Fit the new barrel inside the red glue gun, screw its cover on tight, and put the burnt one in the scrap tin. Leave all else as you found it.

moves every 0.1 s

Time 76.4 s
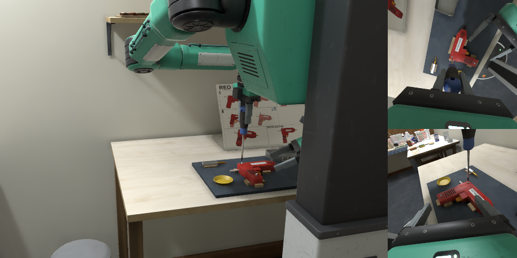C516 R570620556412547506507500600110e612587459 L546589572500600499532499405032e462526533

L500499499499555501500
L500499499499555501500
L500499499500555501500
L499499499500554501500
L499498499500555501500e500485505
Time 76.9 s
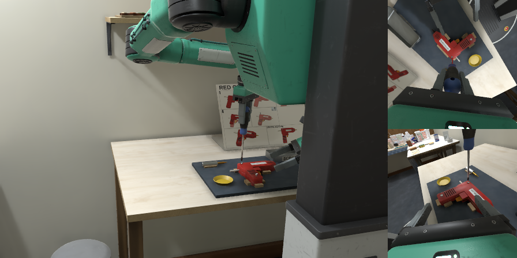C516 R570620556412547506507500600110e612587459 L546589572499600499444499417032e462520535

L500499499499556501500
L500498499499555501500
L500498499500555500500
L500498499500555500500
L500499499499554501500e502487504
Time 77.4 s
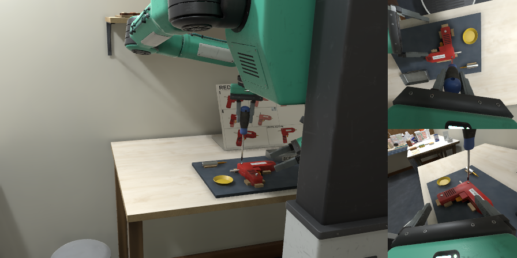C516 R570620556412547506507500600110e612587459 L546589572499600500400499507032e462513537

L500499499500553501500
L500499499500547501500
L500499498500529501500
L500498499500511500500
hold
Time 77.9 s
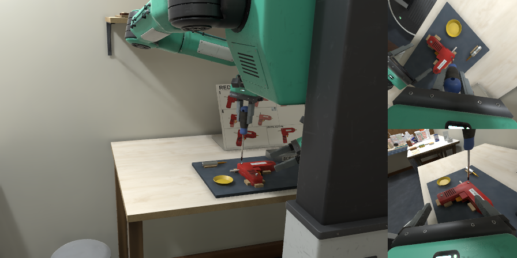C516 R570620556412547506507500600110e612588459 L546589572499600501426499567032e463509538

L500499499
hold
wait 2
L501502499
L502505499
L501507499
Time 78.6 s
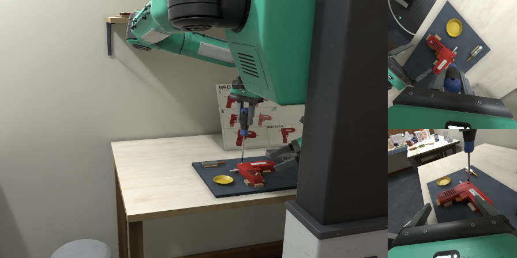C516 R570620556412547506507500600110e612588459 L546591572499600501426499567032e464510538

L500507499
hold
L500502499
hold
hold
L500502499500477499500
